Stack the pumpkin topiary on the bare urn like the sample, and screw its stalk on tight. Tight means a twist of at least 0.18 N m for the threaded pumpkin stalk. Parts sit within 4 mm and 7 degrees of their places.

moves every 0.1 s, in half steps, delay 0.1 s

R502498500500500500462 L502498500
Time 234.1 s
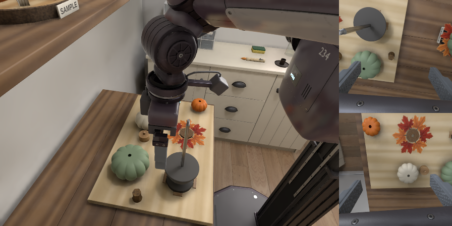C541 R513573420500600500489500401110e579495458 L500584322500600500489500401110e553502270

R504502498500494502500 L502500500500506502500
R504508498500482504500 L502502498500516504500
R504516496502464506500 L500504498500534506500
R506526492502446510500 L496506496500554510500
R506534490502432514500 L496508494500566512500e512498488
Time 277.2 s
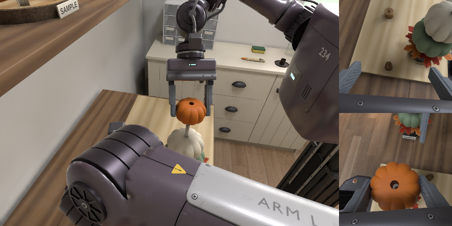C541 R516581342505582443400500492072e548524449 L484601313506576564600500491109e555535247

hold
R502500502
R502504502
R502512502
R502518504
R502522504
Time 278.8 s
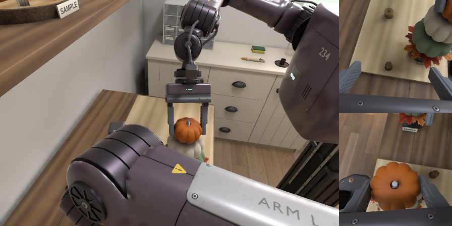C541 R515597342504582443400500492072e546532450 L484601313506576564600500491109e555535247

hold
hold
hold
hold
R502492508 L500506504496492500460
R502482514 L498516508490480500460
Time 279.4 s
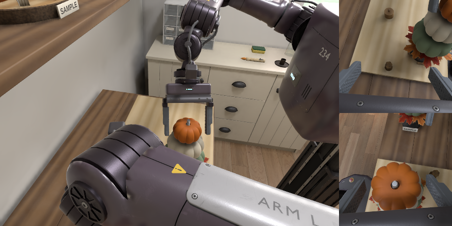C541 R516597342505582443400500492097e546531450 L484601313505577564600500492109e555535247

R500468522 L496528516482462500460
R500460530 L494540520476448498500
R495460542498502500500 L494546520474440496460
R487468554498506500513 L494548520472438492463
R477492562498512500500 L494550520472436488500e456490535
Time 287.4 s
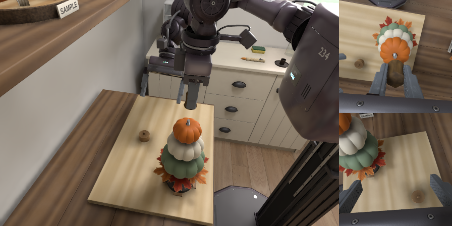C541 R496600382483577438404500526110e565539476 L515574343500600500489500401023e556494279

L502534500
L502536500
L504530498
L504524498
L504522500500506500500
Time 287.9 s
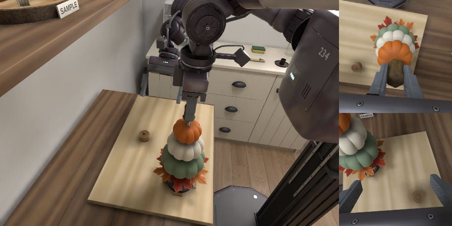C541 R496601382483577438404500526110e565539476 L515582343500600500490500401023e553497278

L502516500500538500500
L502510498500574500500
L502500498500588500500
L502500498500590500500
L502502498500590500500
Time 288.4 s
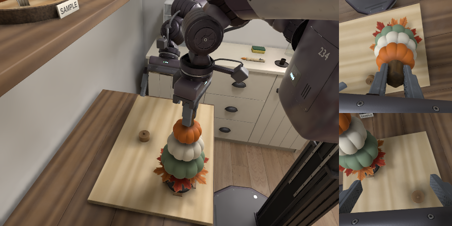C541 R496601382483577438404500526110e565539476 L515586343501600500439500421023e553497279

L502506500500590500500
L502508500502592500500
L502508500502592500500
L504508500500590500500
L504506498500590500500
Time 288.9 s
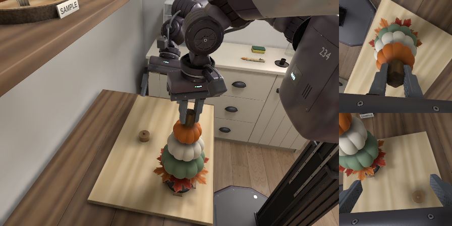C541 R497600382483577438404500526110e565539476 L515586343500600500401500487023e554495280

L504506498500592500500
L504506500500592500500
L504504498500590500500
L504504498500590500500
L504504498500592500500
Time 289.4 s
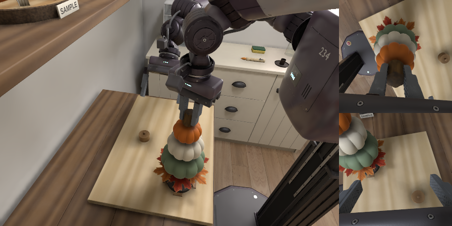C541 R496601382483577438404500526110e565539476 L515586343500600500432500574023e557492282

L506504498500592500500
L506504498500590500500
L504504498500590500500
L504504498500592500500
L506504498500590500500
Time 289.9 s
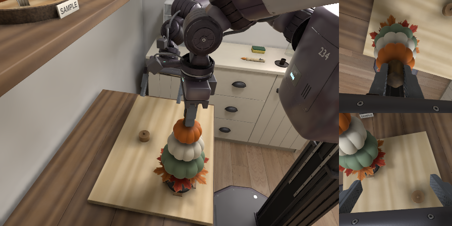C541 R496600382483577438404500526110e565539476 L515586343500600500504500600023e560489284

L506504496500590500500
L504506496500592500500
L504504496500592500500
L504504496500590500500
L504504496500590500500
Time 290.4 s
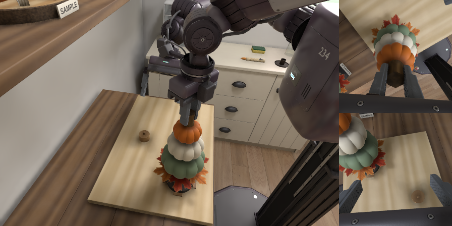C541 R496600382483577438404500526110e565539476 L515586343500600500585500553023e564486288

L504506496500590500500
L504506496500590500500
L504504496500590500500
L504506496500592500500
L504506496500592500500
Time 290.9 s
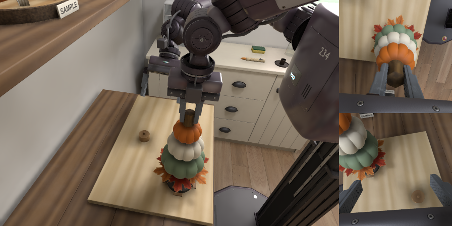C541 R496600382483577438404500526110e565539476 L515586344500600500595500470023e568482292

L502506496500590500500
L502506496500590500500
L502506496500590500500
L502504496500574500500
L502504496500538500500
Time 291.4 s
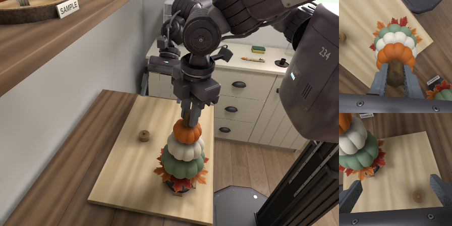C541 R496600382483577438404500526110e565539476 L515586343500600500540500408023e570481295

hold
hold
L502500498500500500513
hold
hold
hold
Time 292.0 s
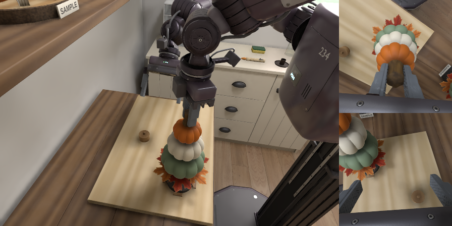C541 R496600382483577438404500526110e565539476 L515586343500600500530500405030e570481295

L502498498500494500500
L502500498500458500500e466522472
L502504498500416500500e435546441
L502504496500398500500e423564437
L502500496500394500500e427568447
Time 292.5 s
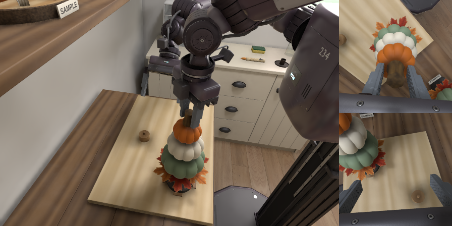C541 R496600382483577438404500526110e565539476 L515587343500600500567500426036e560489284

L502498498500394500500
L504498498498394500500
L506498500498394500500
L504498500500394500500
L502500500500394500500e488514498
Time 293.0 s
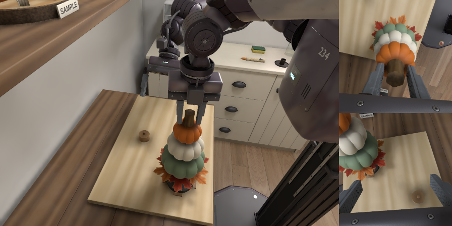C541 R497600382483577438404500526110e565539476 L515587343500600500598500519036e551498278

L502500498500394500500
L502498498500394500500
L502498498500394500500e488512498
L502500500500396500500e494502504
L504498500500396500500e500496506
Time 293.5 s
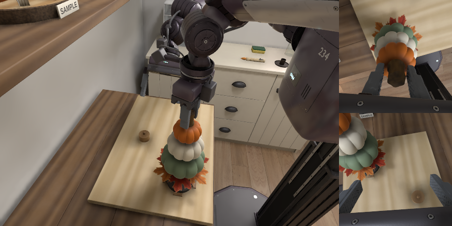C541 R496600382483577438404500526110e565539476 L515587343501600500536500593036e549501277

L504498500498394500500
L502498498498394500500e498498506
L502500500500394500500e502496506
L502498500500394502500
L502498498500392500500e498498504
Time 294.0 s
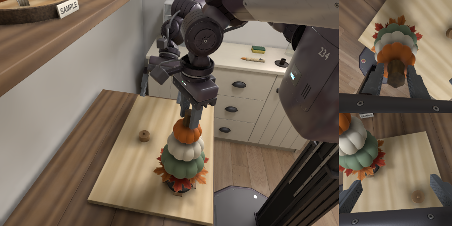C541 R496601382483577438404500526110e565539476 L515587343500600500440500580036e549501277

L502498498500394500500
L504498500500394500500e494504502
L504500500500394500500e500498506
L502498498500394500500e500500504
L502498498500394500500e498500504
